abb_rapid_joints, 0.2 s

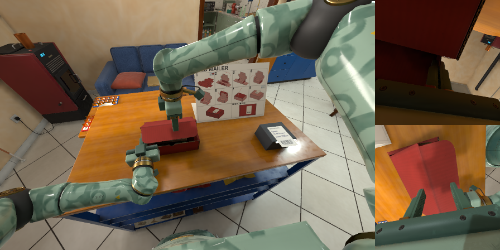R joints 121 8 -119 90 136 -78 2, 479 -14 190, 6 0 -100, -100 -1 -6, 53. L joints 52 33 -95 116 -9 -112 138, 491 119 114, 100 6 -2, -7 100 -5, 2. Torso joints 355. Base. Head -9 47. Camera 139 -12 532, 68 -10 -73, -15 -99 0
T_ROB_R: MoveAbsJ [121.4,8.1,-118.9,89.6,136.0,-78.3,2.3], vmax, fine, tool0;
T_ROB_R: g_MoveTo 53.1;
T_ROB_L: MoveAbsJ [52.1,32.8,-95.4,116.0,-8.6,-112.5,137.9], vmax, fine, tool0;
T_ROB_L: g_MoveTo 2.1;
Set_torso [355.2];
Set_base [0.0,0.0,0.0];
Set_head [-8.6,46.8];

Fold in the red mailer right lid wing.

T_ROB_R: MoveAbsJ [121.3,8.4,-118.8,89.7,135.9,-78.1,2.2], vmax, fine, tool0;
T_ROB_L: MoveAbsJ [52.0,32.9,-95.1,116.1,-7.6,-112.4,137.6], vmax, fine, tool0;
T_ROB_L: g_MoveTo 0.0;
Set_base [0.0,0.1,0.0];
